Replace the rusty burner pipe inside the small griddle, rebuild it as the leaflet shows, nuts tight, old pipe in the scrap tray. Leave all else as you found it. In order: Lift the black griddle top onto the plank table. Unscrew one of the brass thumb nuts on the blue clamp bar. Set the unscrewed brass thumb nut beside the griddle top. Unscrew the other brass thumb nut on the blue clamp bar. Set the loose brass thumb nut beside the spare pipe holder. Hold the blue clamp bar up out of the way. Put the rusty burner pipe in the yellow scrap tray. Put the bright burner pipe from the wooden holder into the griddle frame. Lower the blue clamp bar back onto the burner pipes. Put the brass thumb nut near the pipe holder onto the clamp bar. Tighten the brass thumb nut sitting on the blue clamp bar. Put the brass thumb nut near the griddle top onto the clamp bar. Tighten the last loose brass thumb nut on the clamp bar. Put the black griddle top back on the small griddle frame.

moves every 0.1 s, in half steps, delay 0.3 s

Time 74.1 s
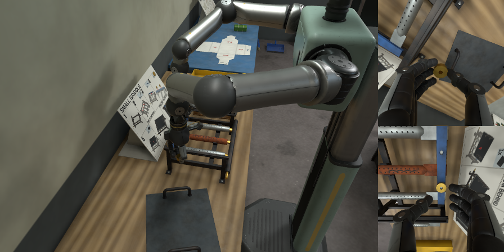C538 R490689518500600500401500516033t500474645i523524647m500525647r477525647e541590564 L489690449500600501535501406025t500521645i523484646m500479648r477484646e515584388

R502542501 L502498501500578500500
R502548501501500502500 L502498501500592500500e496482516
R503544503 L502498501500596500500t500491497i500500501m500513496r500500501
R505538503 L502496501500596500500t500495498i500498501m500512496r500498501
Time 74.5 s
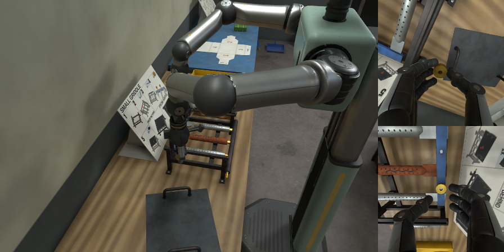C538 R490693518500600500401500516033t500474645i523524647m500525647r477525647e541591564 L489690449500600501513501401024t500519645i523486645m500478648r477486645e515584388

R504530501 L504496501500596500500t500497499i500497501m500511497r500497501
R502514499 L502496501500596500500m500510497
L502498499500596500500t500497499i500497500m500509497r500497500e498498507
L502498501500594500500t500497499
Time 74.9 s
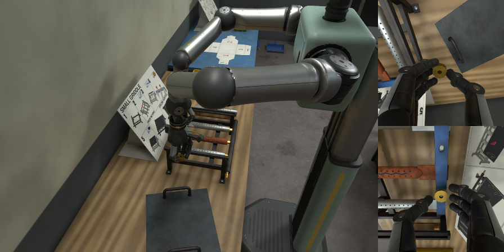C538 R490702518500600500401500517033t500474645i523524647m500525647r477525647e540598562 L489690449501600500445501417024t500519645i523487646m500477648r477487645e515580390

R502498501 L504498501500594500500i500499500
L502498501501596502500t500493498i500501500m500511497r500501500e499502502
L502498501501586502500t500488496i500504499m500513496r500504499
L502498499500550500500t500484494i500506498m500515495r500506498
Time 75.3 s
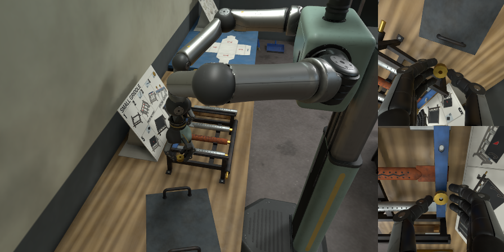C538 R490704518500600500401500516033t500474645i523524647m500525647r477525647e540599562 L489690449501600500401501483025t500521645i523484646m500478648r477483646e515578392

L502496501500516500500
Lt500488496i500502500m500514496r500502500
L502498501500500500500t500491497i500499500m500513496r500499501
Lt500494498i500498501m500513496r500497501
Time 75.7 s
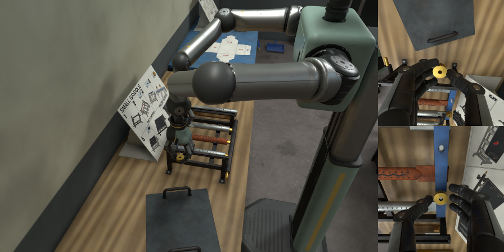C538 R490704518500600500401500516033t500474645i523524647m500525647r477525647e540599562 L489690449500600500403500523023t500519645i523488645m500478648r477488644e515578392

Lt500496499i500498501m500512497r500497501
Rt500502500i500498500m500498500r500498500 Lt500498499i500497501m500511497r500496501
Rt500505500i500495500m500494500r500495500 Lt500498499i500497501m500510497
Rm500491500r500491500
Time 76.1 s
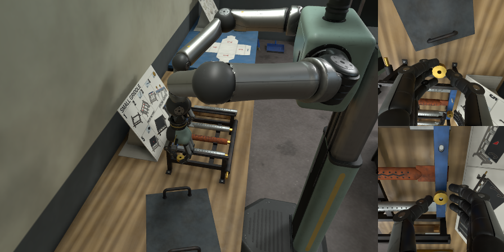C538 R490704518500600500401500516033t500474645i523524647m500525647r477525647e540599562 L489690449500600500403500523024t500519645i523487645m500477648r477487645e515578392

Rt500505500i500495500m500495500r500495500 Lt500495498i500499500m500511496
Rt500499500i500495500m500501500r500495500 Lt500491497i500502499m500513496r500502499
Ri500495500m500501499r500497500 Lt500486496i500504499m500514496r500504499
Rt500511496i500496498m500492497r500495498 Lt500484494i500505498m500515495r500505498
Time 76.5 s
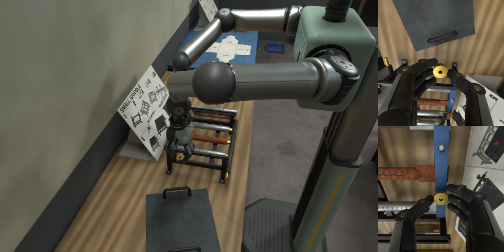C538 R490704518500600500401500516027t500477645i523520647m500521647r477519647e540599562 L489690449500600500403500523025t500521645i523484646m500478648r477484646e515578392

Rt500528487i500489495m500483494r500488495 Lm500516495r500504499
Rt500540476i500482491m500475490r500481491 Lt500489496i500502499m500514495r500501500
Rt500539475i500484492m500473489r500483492 Lt500493498i500499501m500513496r500498501
R497496503500490500500t500537477i500490496m500469488 L502502501t500494498i500498501r500497501
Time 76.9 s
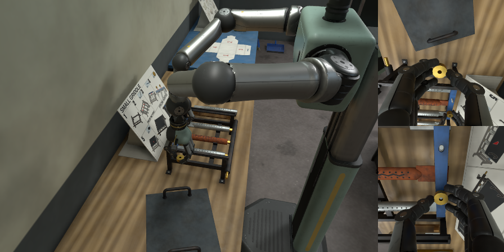C538 R490704518500600500401500516025t500478645i523514645m500521646r477514645e540599562 L489690449500600500403500523023t500518645i523488645m500477648r477488644e515578392

R494496502500450500500t500534479m500466487r500496499e494484485 L501520502t500496499i500498501m500512497r500497501
R492496502498410501500t500532480i500499501m500465486r500500501 L500542500t500496499i500498501
R490496503498394501500t500529483i500501502r500502502e495468483 L500564500t500497499i500498501m500511497r500498501e490550509
R492494500498390501500t500526485i500503502m500467487r500503502e494466479 L501578502t500497499i500498500m500510497e492570507
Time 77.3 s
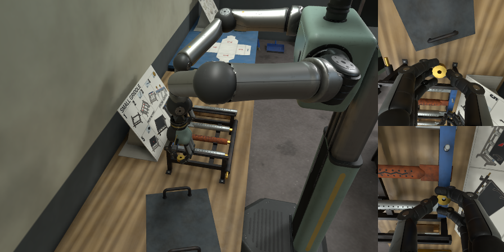C538 R492704518500600500400500508022t500486642i523497638m500525647r477496637e540599562 L490690449500600500403500523024t500518645i523487645m500477648r477487645e515578392

R491494498500388500500t500524488i500504502m500468488r500504502e493466475 L502588499t500497499i500498500r500498500e493576510
R493496496500388500500t500521490i500504502m500470489r500504502e494480479 L502588499t500497499m500509497r500498500e496578509
R494496495499388498500t500520491i500504502m500471490e494492487 L504580499t500495498m500511497r500499500
R498496494499388498500m500472490r500503501e497500488 L504568499t500491497i500502499m500512496r500502499
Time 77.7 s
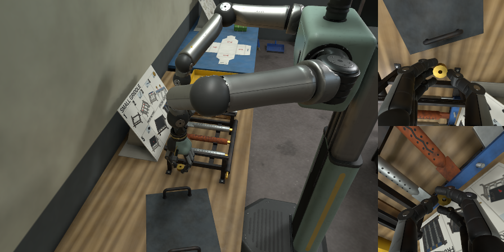C538 R491704519500600500424500435022t500486642i523499640m500526647r477498639e540593560 L490705449501600500403501523025t500520645i523485646m500478648r477485646e513588394

R500496494499386498500t500520491i500502501m500473491r500502501e497502488 L502546499t500487496i500504499m500513496r500504499
R500496494498386499500t500519491i500502500m500474491r500502501e498504492 L502528499t500486495i500505499m500514496r500505499
R502496493498388501500e498502494 L502518499m500515495
R504496493500390500500t500518492i500502500m500475491r500502501e497504490 L504512499t500489496i500502499m500513496r500501500
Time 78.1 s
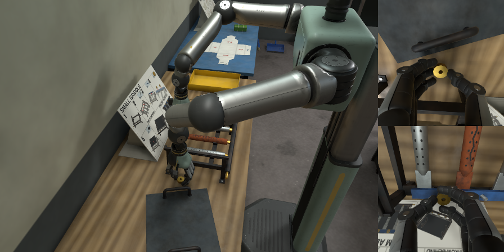C538 R490704519500600500496500400023t500484644i523503642m500525648r477501641e539589558 L489722449501600499403501523024t500520645i523485645m500479648r477485645e512602396

R507498494499386498500e497504488 L504506499t500493497i500499500m500512496r500498500
R508498493499388498500e496502495 L504500499t500495499i500498501m500511497r500497501
R509498495499388498500e498506492 Lt500497499i500496501m500510497r500496501
R510498497499388498500e498502492 Lt500496499i500498501r500498501
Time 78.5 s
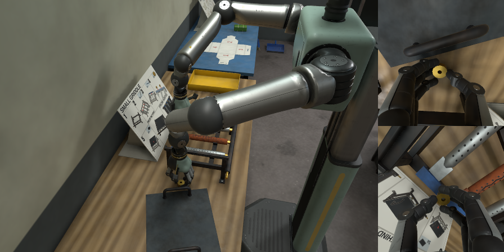C538 R489704519500600500572500430023t500484644i523505642m500524648r477503642e539589558 L489726449500600500403500523023t500519645i523488645m500478648r477488645e512605398

R510498499499388498500t500520491e498502494 Lm500510497
R511498501499386498500e499508498 Lt500494498m500513496
R511498501499388498500e499502496 Lt500493498i500501500r500501500
R511498503499388498500e499500496
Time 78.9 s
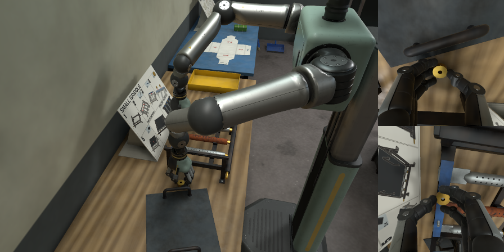C538 R489704518500600500599500516023t500483644i523505642m500524648r477504642e539589557 L489726449500600500403500523024t500520645i523485646m500478648r477485646e512605398

R510498505499388498500e499504498 Lm500511497
R510498505499388498500e500506500
R509498508500388500500e500500500 Lt500494498
R507498508500388500500e499498498 Lr500499500
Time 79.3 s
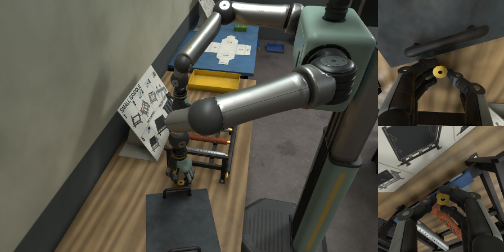C538 R489703517500600500563500578023t500483644i523505642m500523648r477504642e538589556 L489726449500600500403500523024t500520645i523485646m500478647r477485646e512605398

R507498508502390499500e497488490 Lt500495499i500499500m500510498
R505498509502400499500
R503498510500440500500 Lt500494498m500511497
R502498508500478500500 Lm500510497
